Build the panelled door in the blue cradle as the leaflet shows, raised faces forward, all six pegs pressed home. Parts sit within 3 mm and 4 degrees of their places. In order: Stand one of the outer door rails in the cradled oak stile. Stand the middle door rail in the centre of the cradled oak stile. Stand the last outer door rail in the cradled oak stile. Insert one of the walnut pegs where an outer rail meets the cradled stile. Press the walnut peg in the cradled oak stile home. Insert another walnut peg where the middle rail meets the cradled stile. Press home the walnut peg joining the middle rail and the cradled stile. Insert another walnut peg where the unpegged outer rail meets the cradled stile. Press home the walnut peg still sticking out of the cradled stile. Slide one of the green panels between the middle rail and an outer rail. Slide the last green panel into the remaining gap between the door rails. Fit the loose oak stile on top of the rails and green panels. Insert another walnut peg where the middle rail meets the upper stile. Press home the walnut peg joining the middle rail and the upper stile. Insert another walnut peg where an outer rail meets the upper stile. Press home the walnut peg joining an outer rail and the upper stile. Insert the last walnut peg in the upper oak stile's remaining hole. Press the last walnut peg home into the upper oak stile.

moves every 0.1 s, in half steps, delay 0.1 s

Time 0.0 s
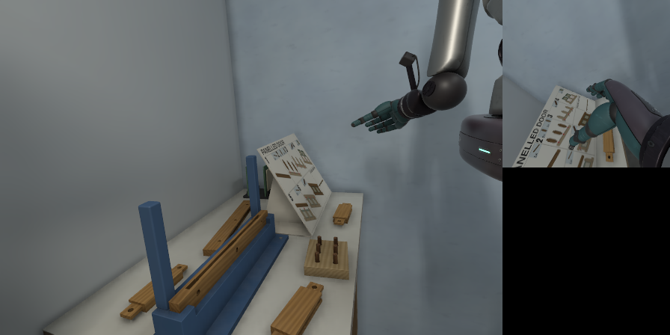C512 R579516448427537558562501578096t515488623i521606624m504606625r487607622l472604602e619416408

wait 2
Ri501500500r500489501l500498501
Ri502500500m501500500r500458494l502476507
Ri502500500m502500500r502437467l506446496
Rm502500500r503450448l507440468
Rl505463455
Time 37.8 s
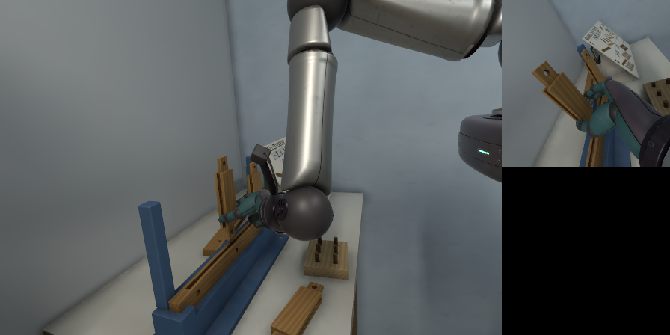C512 R484554388418539543546499589036t515520624i524571625m505572625r490543556l478542551e531459376

R504506501500502500500
R506512502
R506514502
R504514501
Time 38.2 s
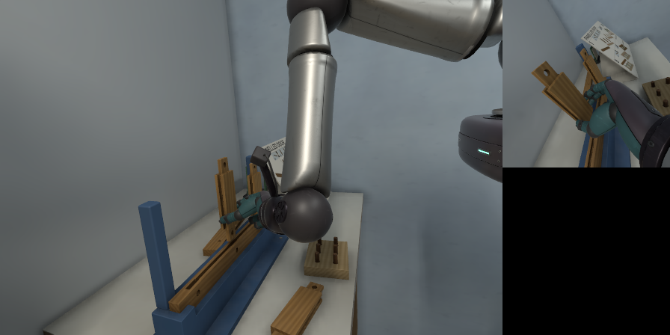C512 R484555388419539543547499588036t515520624i524571625m505572625r490543556l478542551e531461376

R504512501
R502512501
R502510501
R502510501
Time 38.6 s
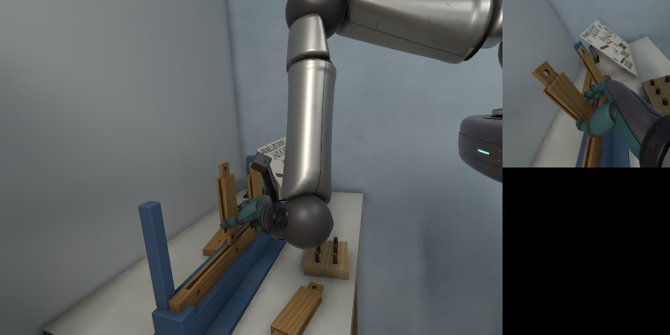C512 R484557388419539544547499588036t515520624i524571625m505572625r490543556l478542551e530462376

hold
hold
hold
hold
hold
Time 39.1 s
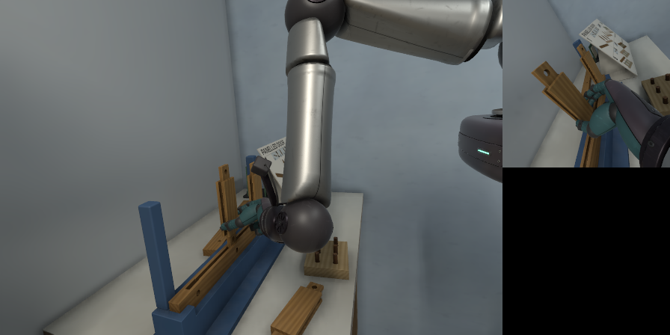C512 R484558388419539544547499588036t515520624i524571625m505572625r490543556l478542551e530463376

R504508501
R504518501
R504528501
R502528501
R502526501
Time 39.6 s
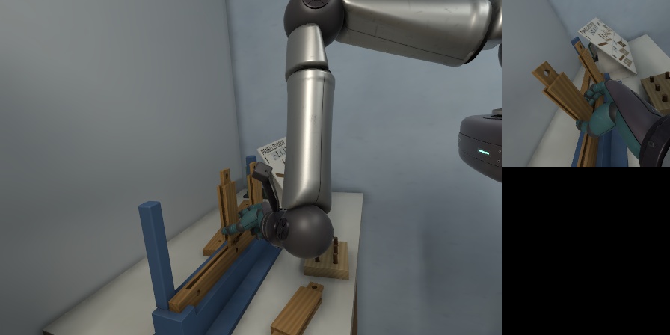C512 R484561388419539544547499588036t515520624i524571625m505572625r490543556l478542551e529465375

R502522501
hold
Rt502531490i498484496m500482493
R502502501t500511498i499495499m500494498
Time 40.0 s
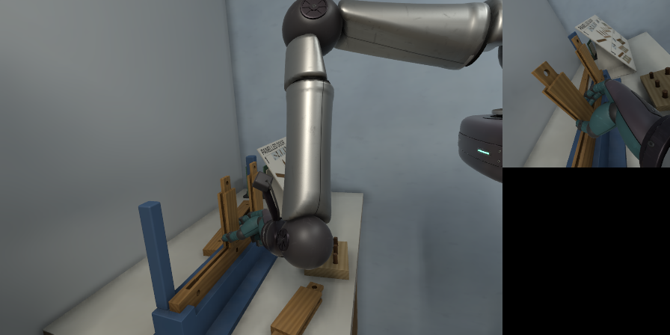C512 R484565388419539544547499588036t515520624i524571625m505572625r490543556l478542551e528469375

Rt500499500i500501500m500501500
Rt500497500i500503500m500503500
Rt500496500i500505500m500505500
Rt500491500i500511500m500510500r500498504l501498502
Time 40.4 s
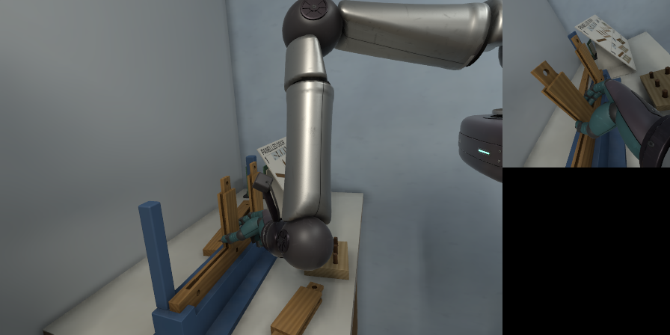C512 R484565388419539544547499588043t515516624i523574625m505575626r490543556l478542551e528469375

Rt500493500i500508500m500507500r500499503l500499503
Rt500497500i500504500m501503500r500498506l501498506
Rt500501500
Rl500500502
